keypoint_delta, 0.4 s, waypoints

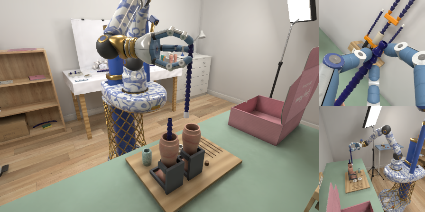R 78 47 477, 95 -1 -33, -33 -2 -95, 25, tips 0 -8 146, 21 16 147, -22 17 148. Base. Camera 468, 0 41 91, 100 0 0

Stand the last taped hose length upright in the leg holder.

R513506485494501486504502516t500508496i501495500m500495500 B500500500
